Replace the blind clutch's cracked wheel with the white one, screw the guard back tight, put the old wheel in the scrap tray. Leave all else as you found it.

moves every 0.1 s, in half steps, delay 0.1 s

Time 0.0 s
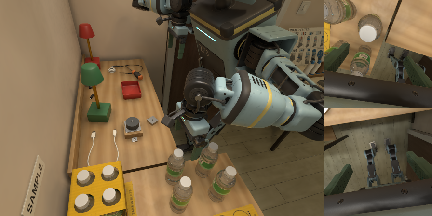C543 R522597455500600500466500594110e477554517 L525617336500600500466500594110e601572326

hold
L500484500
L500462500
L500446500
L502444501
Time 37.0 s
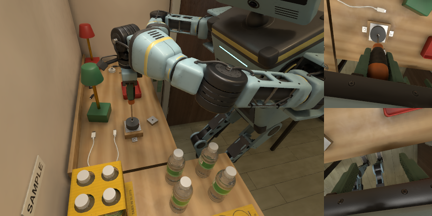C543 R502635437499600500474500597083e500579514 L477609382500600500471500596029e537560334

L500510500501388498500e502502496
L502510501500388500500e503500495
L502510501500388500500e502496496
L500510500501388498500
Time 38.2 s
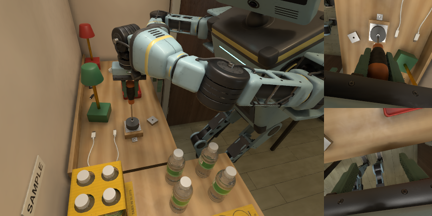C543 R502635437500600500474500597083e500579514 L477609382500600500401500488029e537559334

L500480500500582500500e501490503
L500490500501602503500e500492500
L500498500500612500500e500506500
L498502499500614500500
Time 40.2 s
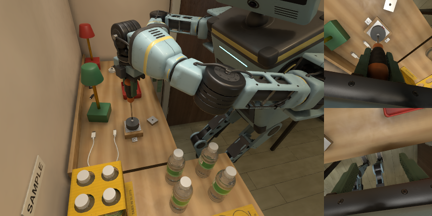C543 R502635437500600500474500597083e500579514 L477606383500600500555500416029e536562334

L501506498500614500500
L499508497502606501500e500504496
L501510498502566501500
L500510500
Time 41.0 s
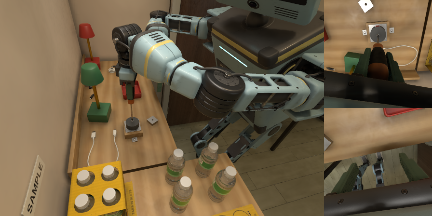C543 R502635437500600500474500597083e500579514 L477609382499600500500500400029e536564333

L499510502501408498500e499500502
L499510502501394498500e499498502
L499510502501390498500e499500502
L497510501501388498500e499500502
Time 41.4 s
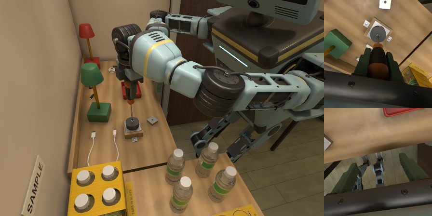C543 R502635437500600500474500597083e500579514 L477609383500600500565500424029e536563334

L498510499501388498500
L500510500501388498500
L500510500501388498500
L498510499501388498500e500500500
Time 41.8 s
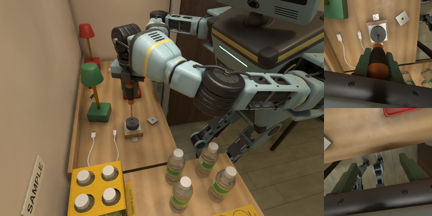C543 R502635437500600500474500597083e500579514 L477609383500600500600500497029e536563334

L498510499501388498500e500498500
L500510500501388498500
L500510500501388498500
L500510500501388498500e501500498
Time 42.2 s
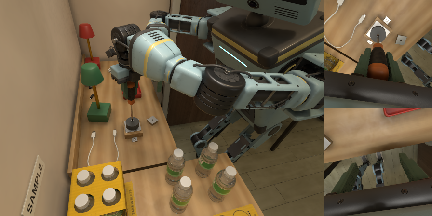C543 R502635437500600500474500597083e500579514 L477609382500600500561500579029e536563334

L500510500501388498500e500494500
L500510500501388498500
L500510500501388498500
L500510500501388498500
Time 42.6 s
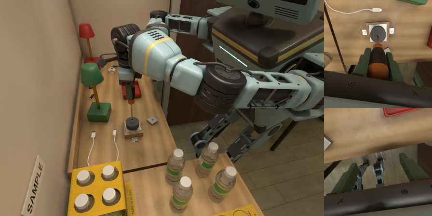C543 R502635437500600500474500597083e500579514 L477609382500600500492500600029e537561334

L500510500501388498500e501500498
L502510501500388500500e502496496
L502510501500388500500e503498495
L500510500501388498500e501498498
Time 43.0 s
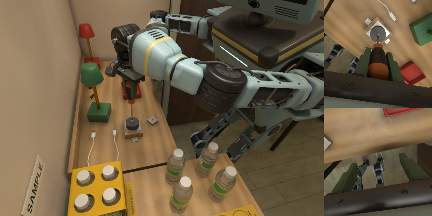C543 R502635437500600500474500597083e500579514 L477609382500600499421500561029e537561334

L500510500503388499500
L502510501500396500500
L502510501500434500500
L500510500
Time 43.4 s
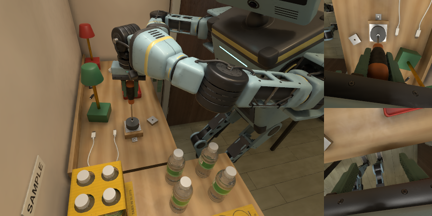C543 R502635437500600500474500597083e500579514 L477609382500600500401500489029e537560334

hold
hold
L500494500501526498500
L500482500500556500500
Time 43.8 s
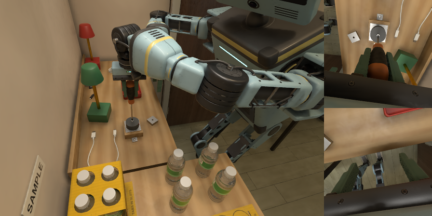C543 R502635437500600500474500597083e500579514 L477609382500600500401500487029e537560334

L500480500500582500500e501492503
L500492500500598500500e501492503
L498500499500604500500
L497500501500604500500
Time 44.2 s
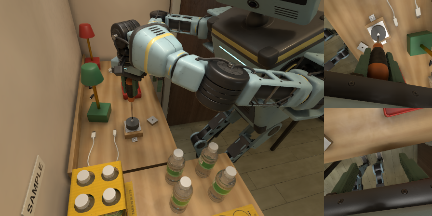C543 R502635437500600500474500597083e500579514 L477606382500600500419500558029e537559334

L499500502500604500500
L500500500500606500500e500504500
L500500500500606500500
L500500500500604500500
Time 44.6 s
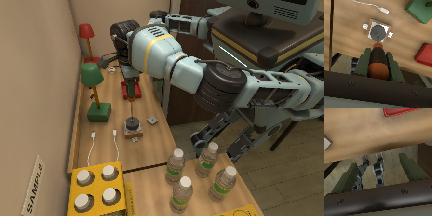C543 R502635437500600500474500597083e500579514 L477606382500600500475500597029e537560334

L499500502500606500500e502498501
L499500502500606500500
L499498502500606500500
L500502500502606501500
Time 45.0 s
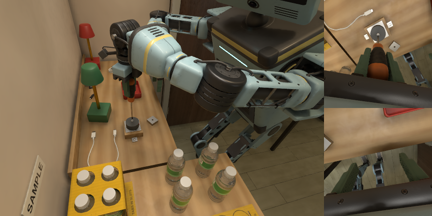C543 R502635437500600500474500597083e500579514 L477606382500600500553500585029e537560335

L500500500502604501500e502500496
L502502501499604502500
L501504503499606502500
L502508501500598500500
